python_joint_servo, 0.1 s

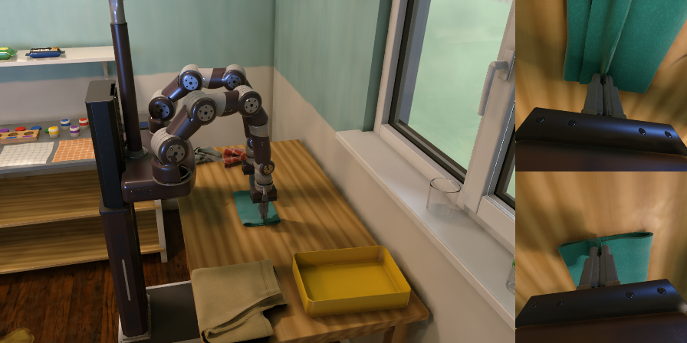R joints -14 43 36 92 3 9 -79, 399 -104 43, 0 1 -100, -100 -1 0, 5. L joints -11 48 29 94 -1 10 102, 411 120 41, -1 0 -100, -100 0 1, 5. Torso joints 743. Base. Camera 21 -1557 1074, 21 85 -49, 97 -23 1
right.servo_j([-0.242, 0.753, 0.620, 1.611, 0.044, 0.155, -1.379])
right.gripper.move(0.005)
left.servo_j([-0.197, 0.831, 0.505, 1.641, -0.014, 0.173, 1.781])
left.gripper.move(0.005)
torso.move(0.743)
base.move(0.000, 0.000, 0.000)

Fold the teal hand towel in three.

right.servo_j([-0.241, 0.754, 0.622, 1.612, 0.039, 0.153, -1.376])
right.gripper.move(0.000)
left.servo_j([-0.196, 0.834, 0.508, 1.641, -0.019, 0.168, 1.786])
left.gripper.move(0.007)
